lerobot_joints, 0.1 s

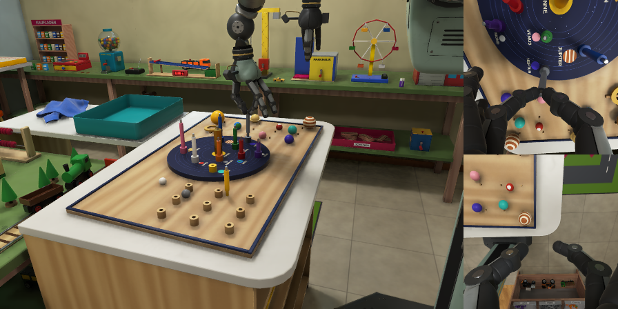R joints 141 67 -134 126 -83 17 -132, 409 -363 251, 0 0 -100, 10 -100 0, 31, tips 0 -25 145, 23 102 129, 0 23 146, -23 102 129. L joints 102 -12 -119 67 -67 28 -26, 529 -92 129, -9 3 -100, 96 -28 -9, 1, tips 0 10 144, 23 -78 145, 0 -8 146, -23 -79 145. Torso joints 760. Base. Camera 162 891 435, 36 -84 -40, -92 -38 -3
{"right_j1.pos": 141.0, "right_j2.pos": 66.7, "right_j3.pos": -133.8, "right_j4.pos": 126.1, "right_j5.pos": -82.8, "right_j6.pos": 17.0, "right_j7.pos": -132.4, "right_grip.pos": 25, "right_thumb_x.pos": 0.0, "right_thumb_y.pos": -25.2, "right_thumb_z.pos": 144.8, "right_index_x.pos": 23.0, "right_index_y.pos": 101.9, "right_index_z.pos": 129.4, "right_middle_x.pos": 0.0, "right_middle_y.pos": 23.4, "right_middle_z.pos": 146.2, "right_ring_x.pos": -23.0, "right_ring_y.pos": 101.9, "right_ring_z.pos": 129.5, "left_j1.pos": 102.5, "left_j2.pos": -12.3, "left_j3.pos": -119.4, "left_j4.pos": 66.7, "left_j5.pos": -66.9, "left_j6.pos": 27.9, "left_j7.pos": -25.9, "left_grip.pos": 1, "left_thumb_x.pos": 0.0, "left_thumb_y.pos": 10.5, "left_thumb_z.pos": 144.5, "left_index_x.pos": 23.0, "left_index_y.pos": -78.2, "left_index_z.pos": 145.0, "left_middle_x.pos": 0.0, "left_middle_y.pos": -8.2, "left_middle_z.pos": 146.3, "left_ring_x.pos": -23.0, "left_ring_y.pos": -78.6, "left_ring_z.pos": 144.7, "t1.pos": 760.0, "forward.pos": 0.0, "left.pos": 0.0, "turn_left.pos": 0.0}

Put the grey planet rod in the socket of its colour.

{"right_j1.pos": 140.9, "right_j2.pos": 66.6, "right_j3.pos": -133.8, "right_j4.pos": 126.1, "right_j5.pos": -82.7, "right_j6.pos": 17.0, "right_j7.pos": -132.5, "right_grip.pos": 24, "right_thumb_x.pos": 0.0, "right_thumb_y.pos": -25.3, "right_thumb_z.pos": 144.5, "right_index_x.pos": 23.0, "right_index_y.pos": 102.2, "right_index_z.pos": 129.2, "right_middle_x.pos": 0.0, "right_middle_y.pos": 23.3, "right_middle_z.pos": 146.2, "right_ring_x.pos": -23.0, "right_ring_y.pos": 102.2, "right_ring_z.pos": 129.2, "left_j1.pos": 101.8, "left_j2.pos": -12.4, "left_j3.pos": -119.8, "left_j4.pos": 66.4, "left_j5.pos": -66.5, "left_j6.pos": 27.6, "left_j7.pos": -26.0, "left_grip.pos": 0, "left_thumb_x.pos": 0.0, "left_thumb_y.pos": 4.0, "left_thumb_z.pos": 142.0, "left_index_x.pos": 23.0, "left_index_y.pos": -78.5, "left_index_z.pos": 144.9, "left_middle_x.pos": 0.0, "left_middle_y.pos": 1.4, "left_middle_z.pos": 142.0, "left_ring_x.pos": -23.0, "left_ring_y.pos": -78.6, "left_ring_z.pos": 144.6, "t1.pos": 759.9, "forward.pos": 0.1, "left.pos": 0.0, "turn_left.pos": 0.0}
